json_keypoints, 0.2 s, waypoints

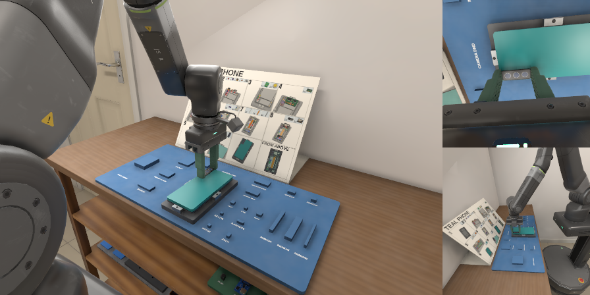R 532 78 49, 0 0 -100, -99 10 0, 45. Camera 44 -223 384, 80 43 -43, 48 -88 1
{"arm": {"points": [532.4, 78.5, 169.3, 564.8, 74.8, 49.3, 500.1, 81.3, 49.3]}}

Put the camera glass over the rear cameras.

{"arm": {"points": [532.1, 78.5, 169.4, 572.1, 74.0, 49.5, 492.5, 82.1, 49.4]}}
